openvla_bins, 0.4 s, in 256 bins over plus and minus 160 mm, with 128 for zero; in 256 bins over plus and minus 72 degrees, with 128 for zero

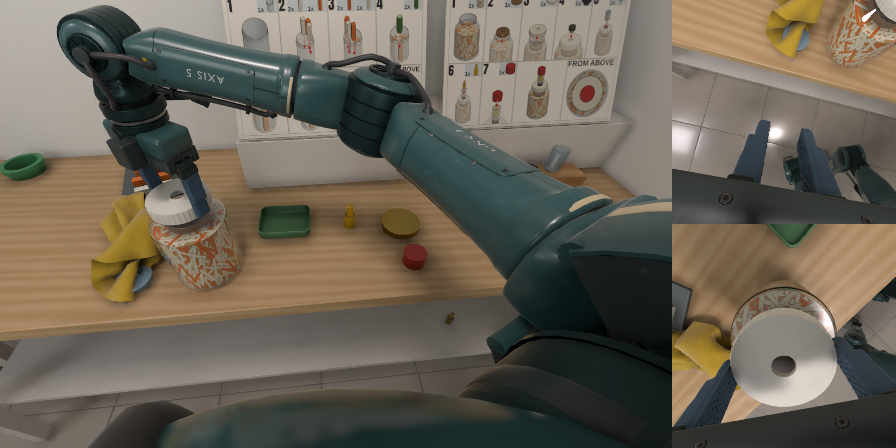R -244 -42 464, 0 71 70, 87 35 -35, 90. L -349 101 251, -6 34 94, 99 -8 10, 28. Camera 474, 0 -71 -71

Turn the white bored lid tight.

127 128 128 128 128 128 246 128 128 128 128 128 128 65
